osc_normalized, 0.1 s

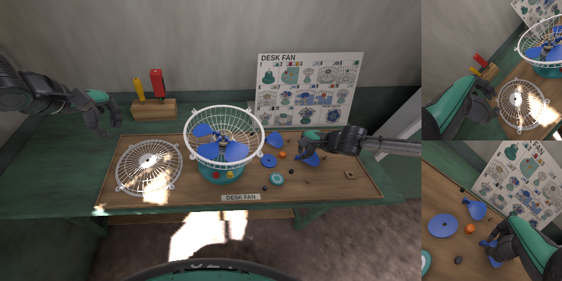R 485 -333 881, 0 0 -100, 100 -1 0, 5, tips 15 32 124, 16 61 126, 6 43 74, -10 40 66, -21 39 60. L 410 254 1090, 0 0 -100, -98 22 0, 23, tips 15 -28 124, 24 -66 125, 7 -65 126, -10 -40 66, -21 -39 60. Base. Head 0 49. Camera 88 0 1427, 64 0 -77, 0 -100 0

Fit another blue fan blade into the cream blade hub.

[0.000, 0.003, -0.021, 0.000, 0.000, 0.000, 1.00, 0.000, 0.007, 0.000, 0.003, -0.007, 0.000, 0.000, 0.000, 0.000, 0.000, 0.000, 0.000, 0.000, 0.000, 0.000, 0.000, 0.000, 0.000, 0.000, 0.000, 0.000, 0.53, 0.000, 0.000, 0.000, 0.000, 0.000, 0.000, 0.000, 0.000, 0.000, 0.000, 0.000, 0.000, 0.000, 0.000, 0.000, 0.000, 0.000, 0.000, 0.000, 0.000]
